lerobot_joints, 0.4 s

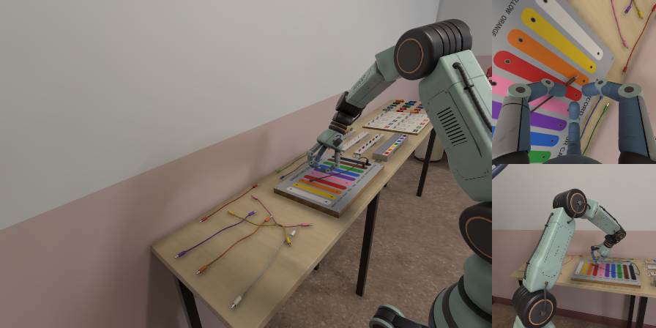R joints 35 19 96 42 68 -62, 463 -157 69, 21 49 -85, 97 4 26, 26, tips 0 -21 133, 19 11 133, -18 11 132. Torso joints 87. Base. Camera 53 584 495, 66 -62 -42, -72 -69 -9
{"j1.pos": 35.1, "j2.pos": 19.2, "j3.pos": 96.2, "j4.pos": 42.4, "j5.pos": 68.3, "j6.pos": -62.1, "grip.pos": 18, "thumb_x.pos": 0.0, "thumb_y.pos": -20.6, "thumb_z.pos": 133.0, "index_x.pos": 18.5, "index_y.pos": 10.7, "index_z.pos": 133.1, "middle_x.pos": -17.8, "middle_y.pos": 10.7, "middle_z.pos": 132.5, "t1.pos": 86.9, "forward.pos": 0.0, "left.pos": 0.0, "turn_left.pos": 0.0}

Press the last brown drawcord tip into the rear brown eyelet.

{"j1.pos": 34.0, "j2.pos": 19.6, "j3.pos": 97.0, "j4.pos": 42.7, "j5.pos": 66.8, "j6.pos": -62.2, "grip.pos": 10, "thumb_x.pos": 0.0, "thumb_y.pos": -16.6, "thumb_z.pos": 131.5, "index_x.pos": 13.0, "index_y.pos": 7.7, "index_z.pos": 130.5, "middle_x.pos": -12.8, "middle_y.pos": 7.6, "middle_z.pos": 130.5, "t1.pos": 86.9, "forward.pos": -0.1, "left.pos": 0.1, "turn_left.pos": 0.0}
